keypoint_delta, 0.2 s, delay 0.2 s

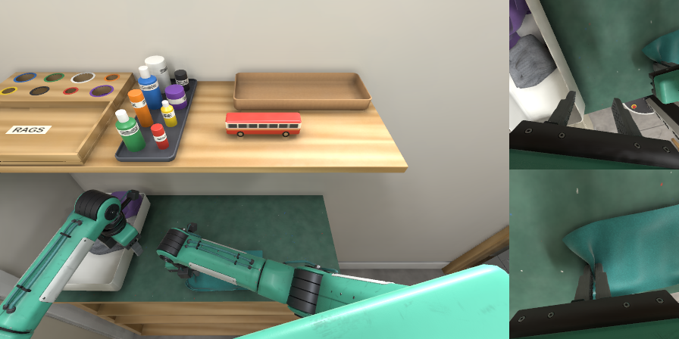R -197 837 286, 8 100 0, 100 -8 1, 5. L -370 702 317, -1 100 -1, 87 0 -50, 59. Base. Camera 1691, 0 75 66, 100 0 0

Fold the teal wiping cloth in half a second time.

R541457503476498498466504498 L500500501 B500500500
